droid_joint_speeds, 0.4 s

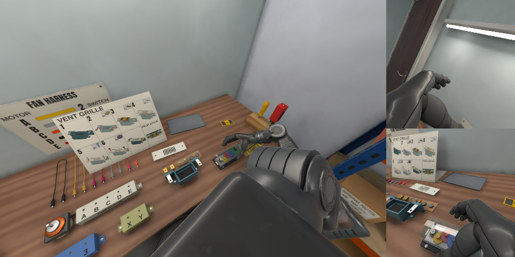R joints -41 28 54 104 100 -77 -21, 188 -448 78, 7 67 -74, 100 -10 1, 85, tips 15 -3 125, 21 97 126, 4 96 126, -12 97 122, -28 97 106. L joints 65 35 -4 138 19 -110 90, 432 286 591, 89 -36 -28, -44 -84 -33, 96, tips 15 12 123, 21 -106 124, 4 -106 125, -13 -107 122, -28 -104 102. Torso joints 348. Base. Head -42 47. Camera 52 -55 640, 50 -46 -74, -68 -74 1

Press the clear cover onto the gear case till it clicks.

[-0.27, -0.20, 0.27, 0.64, 0.07, -0.04, 0.37, 0.07, 0.000, 0.000, 0.000, 0.000, 0.000, 0.000, 0.000, 0.000, 0.000, 0.000, 0.000, 0.000, 0.000, 0.000, 0.000, 0.00, 0.00, 0.00, 0.00, 0.00, 0.00, 0.00, 0.00, 0.000, 0.000, 0.000, 0.000, 0.000, 0.000, 0.000, 0.000, 0.000, 0.000, 0.000, 0.000, 0.000, 0.000, 0.000, 0.000, 0.000, 0.000, 0.000, 0.00, 0.00]
